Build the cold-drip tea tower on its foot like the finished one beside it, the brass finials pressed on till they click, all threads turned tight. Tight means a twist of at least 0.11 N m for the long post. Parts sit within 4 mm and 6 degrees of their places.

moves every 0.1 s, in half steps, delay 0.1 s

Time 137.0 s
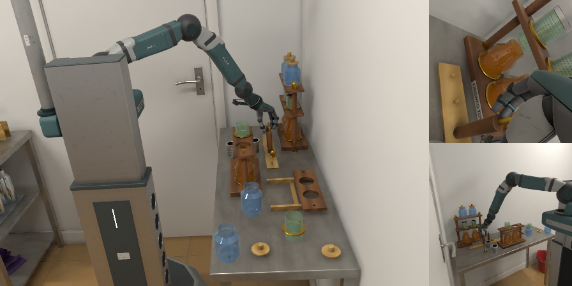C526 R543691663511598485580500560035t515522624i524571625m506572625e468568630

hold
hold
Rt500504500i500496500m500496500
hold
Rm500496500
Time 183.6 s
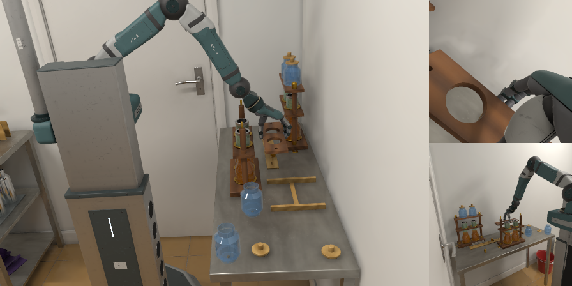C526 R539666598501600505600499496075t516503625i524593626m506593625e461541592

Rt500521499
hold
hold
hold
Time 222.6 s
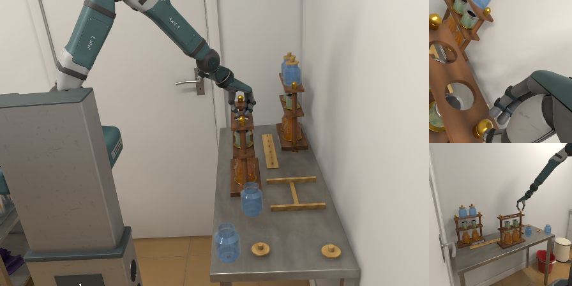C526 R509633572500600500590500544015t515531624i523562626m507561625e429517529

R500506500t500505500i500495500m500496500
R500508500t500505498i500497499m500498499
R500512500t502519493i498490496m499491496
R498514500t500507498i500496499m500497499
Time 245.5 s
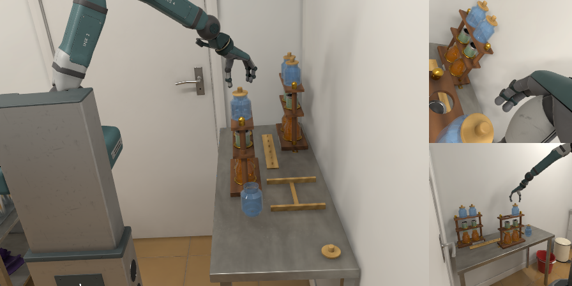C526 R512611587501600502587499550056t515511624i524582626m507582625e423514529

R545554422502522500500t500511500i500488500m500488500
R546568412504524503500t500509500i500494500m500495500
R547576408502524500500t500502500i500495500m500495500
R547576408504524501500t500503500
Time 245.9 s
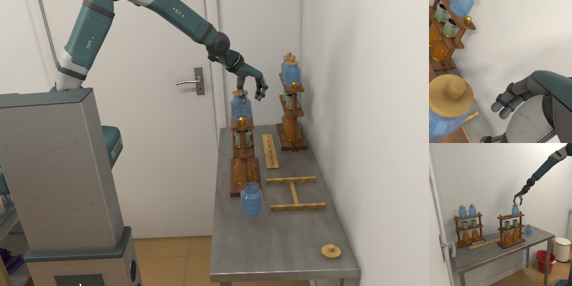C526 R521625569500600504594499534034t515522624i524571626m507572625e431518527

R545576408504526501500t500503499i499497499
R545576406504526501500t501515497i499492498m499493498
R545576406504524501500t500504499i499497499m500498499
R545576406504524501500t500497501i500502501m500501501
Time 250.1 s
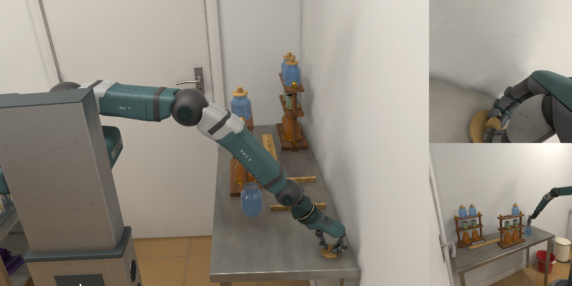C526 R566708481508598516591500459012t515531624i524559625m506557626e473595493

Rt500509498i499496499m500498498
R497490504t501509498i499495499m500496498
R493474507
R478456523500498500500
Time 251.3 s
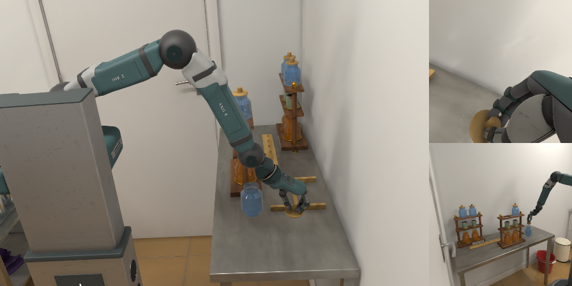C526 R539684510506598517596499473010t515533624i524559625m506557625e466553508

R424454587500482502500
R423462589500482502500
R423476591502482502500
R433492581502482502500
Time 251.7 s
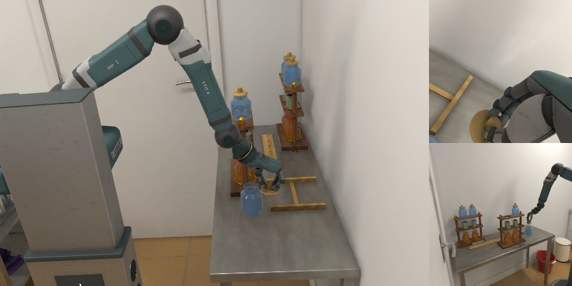C526 R522675528503598518599499486010t515533624i524559625m506557625e459542517

R447506565500486500500
R467510541500490500500
R485508520
hold
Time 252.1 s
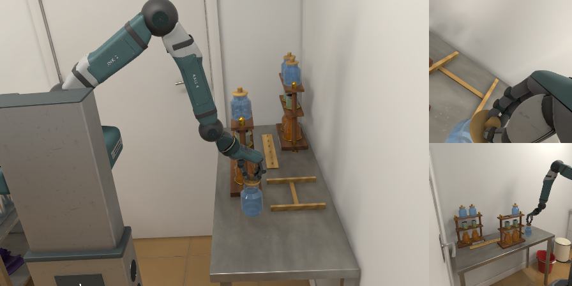C526 R513676538502598518600499494010t515533624i524559625m506557625e458541522

R499500504
hold
hold
R500506502500498500500
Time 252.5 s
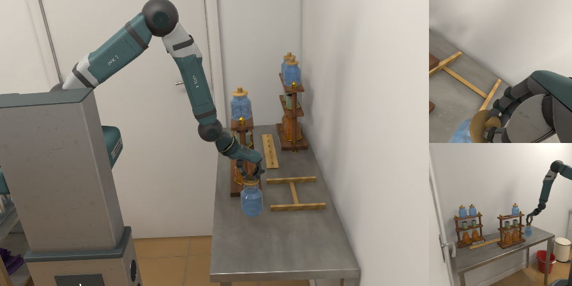C526 R512676539501598518600500495010t515533624i524559625m506557625e458541523

R502514502498496500500
R502518502
R500518500
R500516500
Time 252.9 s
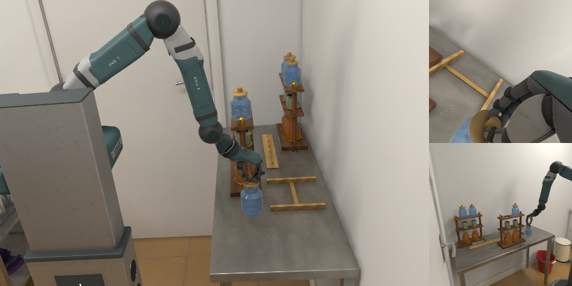C526 R513679540501599517600500497010t515533624i524559625m506557625e459543523

R500514500
hold
R500502500
hold
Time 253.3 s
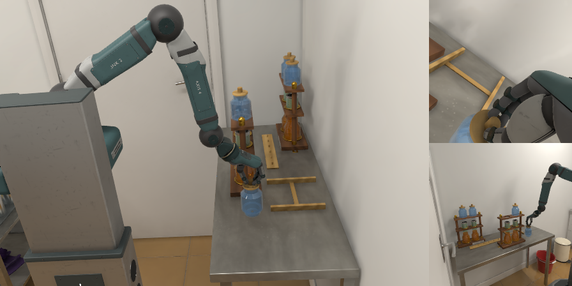C526 R513682540501598517600500497010t515533624i524558625m506557625e460546523

hold
hold
R500500500t501506498i499496499m500498499
R500498500t500502500i500499500m500499500
Rt500499500i500501500m500501500
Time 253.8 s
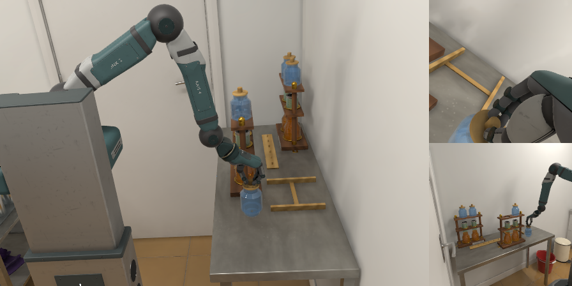C526 R513681540501598517600500497011t515532624i524559625m506557625e460545523

R500494500t500497500i500503500m500504500
R500482500498496500500t500495500i500506500m500507500
R500470500494492499500t500482500i500519500m500520500
R500472502486480498500t500476500i500526500m500527501
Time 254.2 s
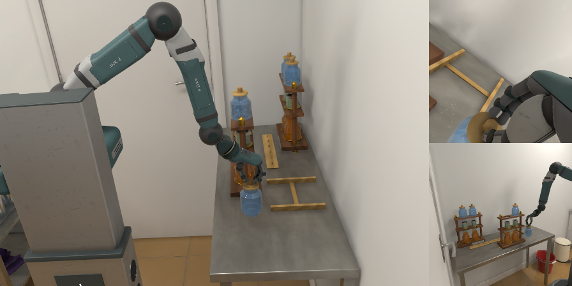C526 R513678539501599515600499499027t515525625i524567626m507567625e458542523

R501480504478470499500
R501486506480472501500
R501490504486478500500
R500496502492488499500
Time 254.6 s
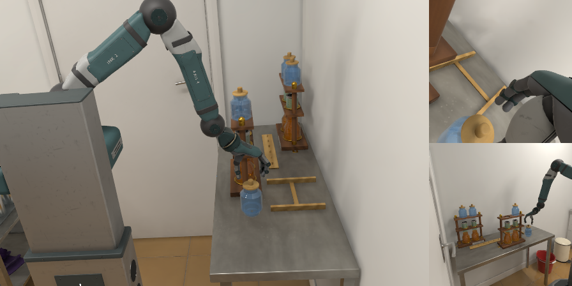C526 R513675540500600501598500519067t515506624i524588625m507588626e456539524

hold
hold
R498522502500500502500
R498542502
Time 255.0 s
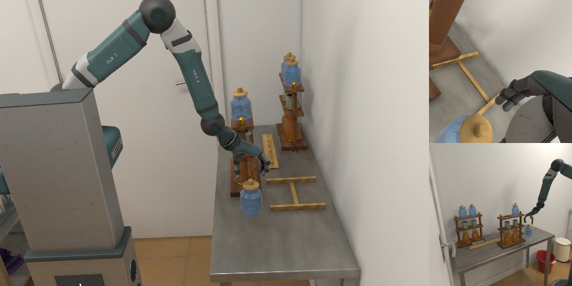C526 R513675540500600500598500521067t515505624i524588625m507588626e456539524

R500552502
R500550500
R498540500
R500528500
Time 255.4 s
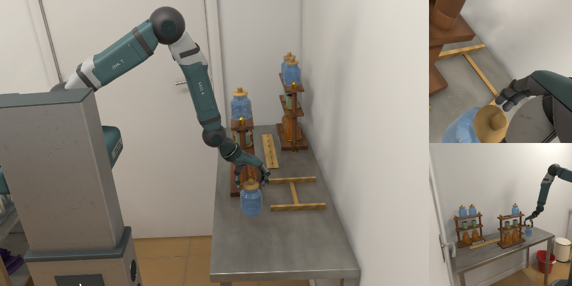C526 R512686540499600500598501521067t515505624i524588625m507588626e462549525

R500514500
hold
hold
Rt500506500i500495500m500495500
hold
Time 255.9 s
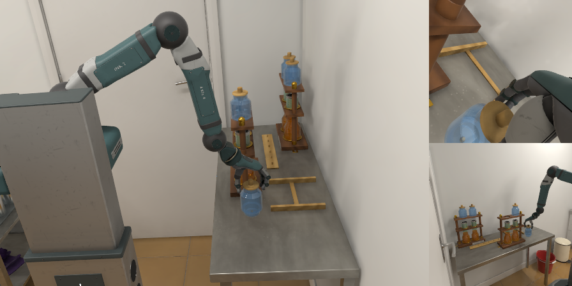C526 R512688540499600500598501521065t515507624i524587625m507587626e463550525

Rt500505500i500495500m500495500
Rt500505500i500495500m500495500
Rt500504500i500495500m500495500
Rt500504500i500495500m500494500
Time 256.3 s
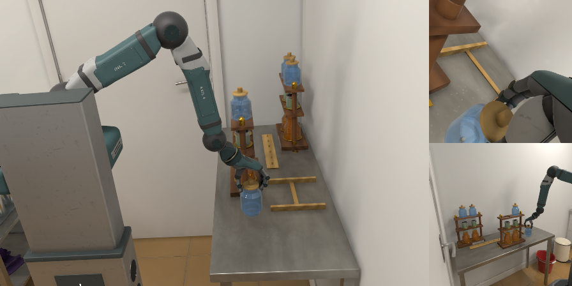C526 R512688540499600500598501521052t515513624i524580625m506580626e463550525

Rt500504500i500495500m500494500
Rt500499500i500495500m500494500
Rt500501500i500499500m500499499
Rt500507500i499498500m500498499
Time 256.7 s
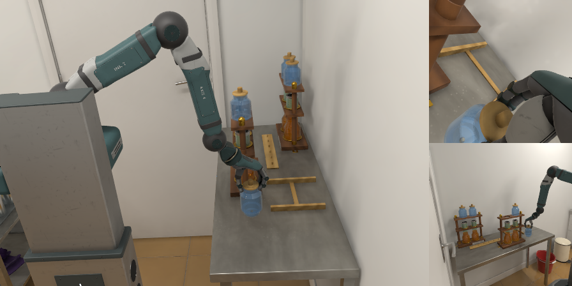C526 R512688540499600500598500521048t515513624i524576625m506575626e463550525

Rt501513499i499497500m500497499
Rt501515498i499495499m500495499
R500498500t501513498i499494499m500494498
R503482505500498500500t501514498i499492499m500492498
R511462510
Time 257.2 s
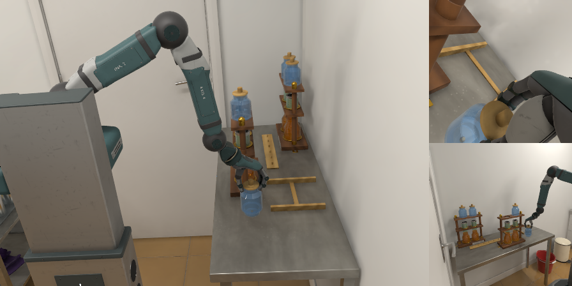C526 R512688540499600500598501521045t515516624i524577625m506576625e462549525

R525436524500496500500
R540416541500492500500
R551410550500492500500
R556408555500492500500
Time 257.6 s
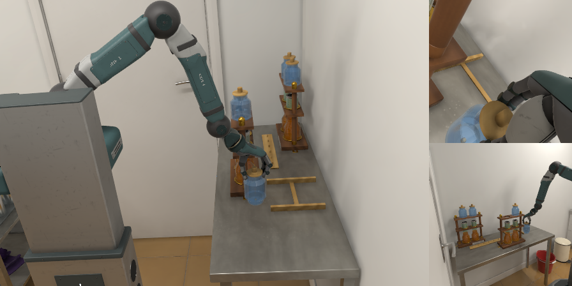C526 R518676545500600500597501524045t515516625i524576626m506575625e457542526

R556410559500492500500
R553410563500492500500
R542410571500490498500
R530412578500488498500
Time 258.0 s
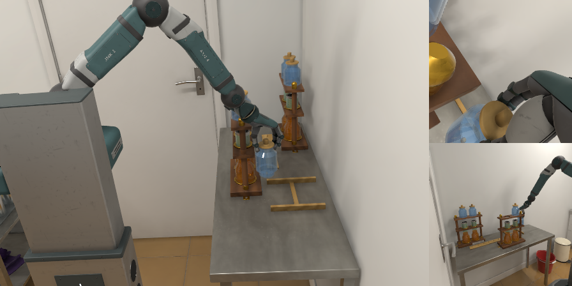C526 R530656558499600500595501530045t515516625i524576626m506575625e451535529

R519416584500486500500
R510414589500486500500
R506414588502486500500
R503416587502486500500
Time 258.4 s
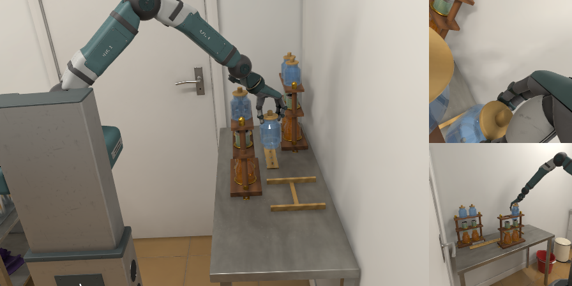C526 R535636577499600499591501541045t515516625i524576626m506575625e444530535

R494418590502486500500
R486420591502486500500
R470430588500484498500
R452442586500482498500
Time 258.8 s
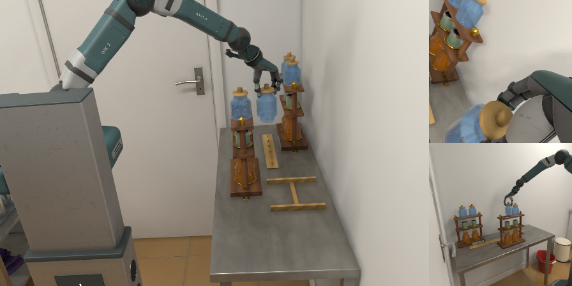C526 R534620594499600500587501548045t515516625i524576626m506575625e441529538

R426466571500484500500
R410488559502484500500
R417504540500486500500
R437512525500490500500
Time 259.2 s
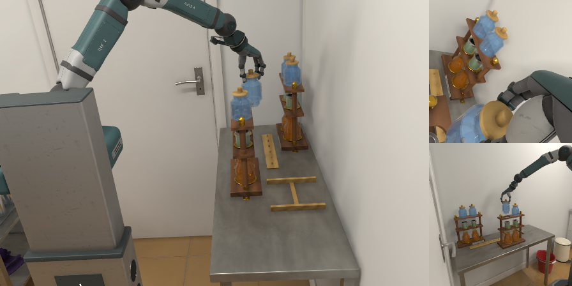C526 R519612609500600500581500559045t515516625i524576626m506575625e433524542

R466510513
hold
hold
R498498502500500502500
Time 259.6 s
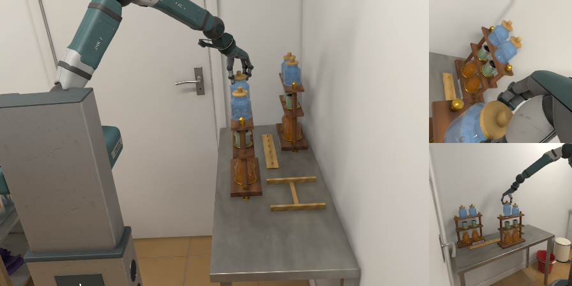C526 R511614612500600500578500563045t515516625i524576626m506575625e429522542

hold
Rt500514498i500492499m500493499
R502500500
R504506499502502500500
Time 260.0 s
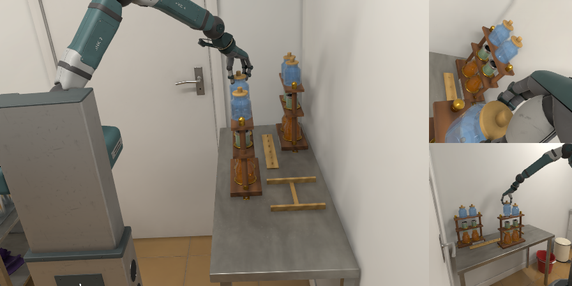C526 R511614613500600500578500563045t515516625i524576626m507575626e429522542

R505512497502504500500
R502516498
R500518498
R500520500
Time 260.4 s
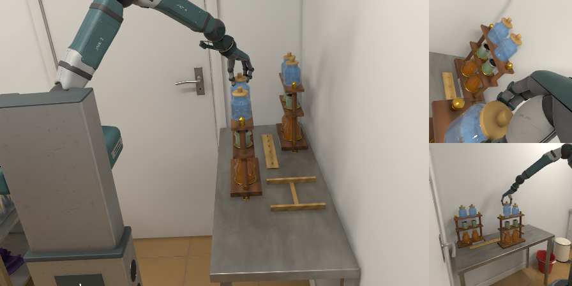C526 R512617612499600501579500561045t515516624i525576626m507575626e430523543

R500522500
R500520500
R500516500
R500508500
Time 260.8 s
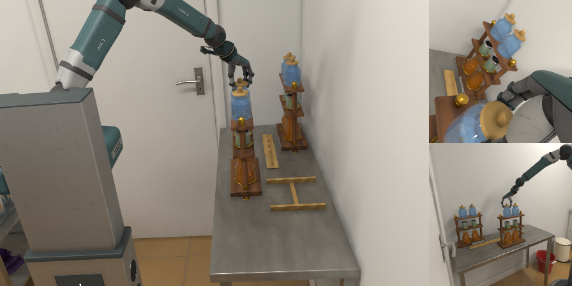C526 R512622612499600501579500561045t515516624i525576626m507575626e432525544

hold
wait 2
Rt501507499i499496499m500496499
Rt501500500i500500501m500499500
R498500500t500498500i500502500m500502500
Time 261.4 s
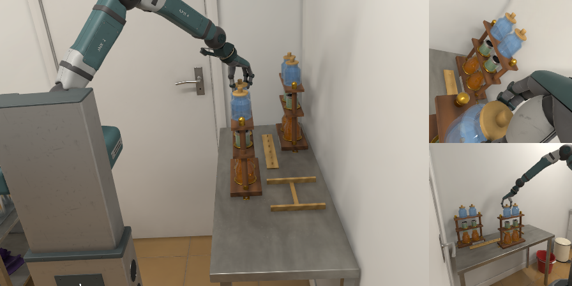C526 R512622612500600501579500561046t515515624i525576626m507575626e432525544

R498494500t500496500i500504500m500505500
R500468500t500491500i500511499m500512500
R498440500t500491500m500512500
R482434497t500495500i499507500m500507500
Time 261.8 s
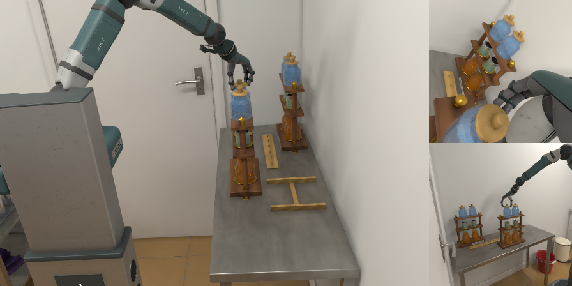C526 R511616612499600501579500561064t515507625i525586625m507586626e430523542

R462442494500498500500i499502500m500502499
R429462489500494500500
R396480482500490500500
R380494477500488500500
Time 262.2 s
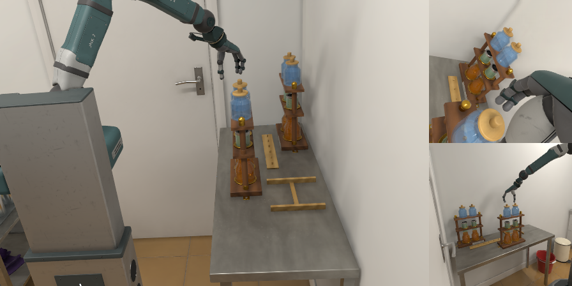C526 R500607610500600501577500564068t515505625i524588625m507588625e423517538

R378502477500486500500
R380510477500486502500
R386516478498486502500
R405518483498488502500
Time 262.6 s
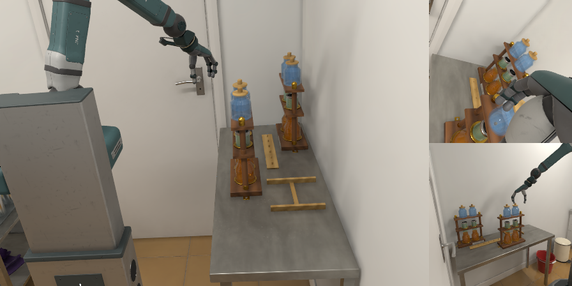C526 R472609604500600501569499572068t515505625i524588625m507588625e404508526

R431518489500490502500
R462514496
hold
hold
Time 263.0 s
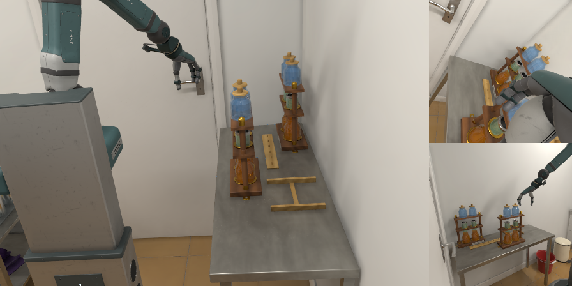C526 R463611602500600501566499575068t515505625i524588625m507588625e401507523

hold
hold
hold
hold
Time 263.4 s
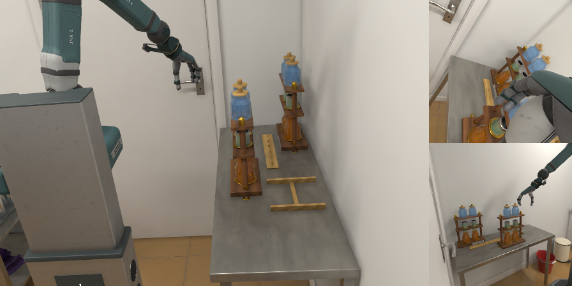C526 R463611602499600501566500575068t515505625i524588625m507588625e401507523

hold
hold
hold
hold
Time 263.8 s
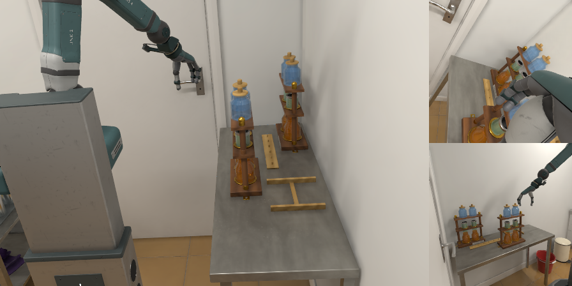C526 R463611602499600501566500575068t515505625i524588625m507588625e401507523

done
